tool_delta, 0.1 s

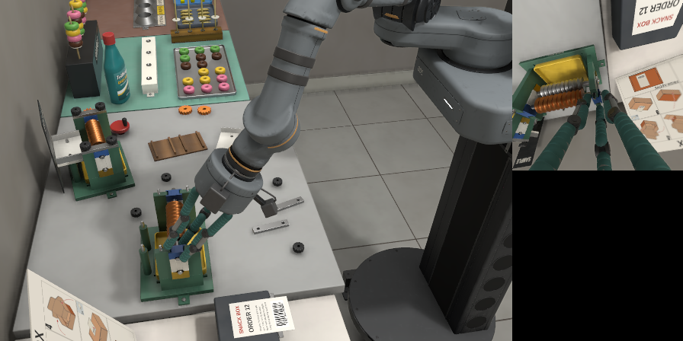R -137 695 627, -54 83 -10, 56 27 -78, 26. Base. Camera 821, 0 64 77, 100 0 0

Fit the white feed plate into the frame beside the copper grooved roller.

R497497493500500500500
